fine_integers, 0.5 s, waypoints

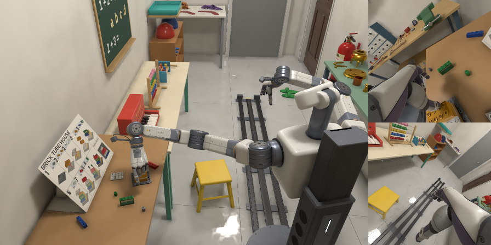R 564 -26 234, 0 0 -100, 100 0 0, 96, tips 15 -12 123, 21 106 124, 4 106 125, -13 107 122, -28 104 102. L 228 750 92, -3 0 -100, 100 1 -3, 46, tips 15 -7 126, 15 -91 125, 6 -43 74, -10 -40 66, -22 -39 59. Base. Camera -811 693 1076, 82 -14 -56, -18 -98 -2
56384,-2581,23386,-22209,-22215,3,9600,1494,-1203,12306,2111,10564,12424,394,10632,12533,-1255,10668,12163,-2815,10435,10223,22833,74974,9166,-21892,-22212,385,4561,1484,-657,12571,1495,-9109,12538,589,-4327,7430,-1007,-3994,6571,-2166,-3939,5921,0,0,0

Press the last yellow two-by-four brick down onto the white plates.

56356,-2565,23409,-22208,-22218,2,9600,1492,-1200,12307,2112,10562,12425,393,10631,12533,-1256,10666,12164,-2815,10434,10224,23605,74715,10143,-21525,-22368,611,4980,1497,-276,12413,1429,-9152,12526,587,-4326,7420,-1012,-3986,6570,-2079,-3938,5841,16,-6,2
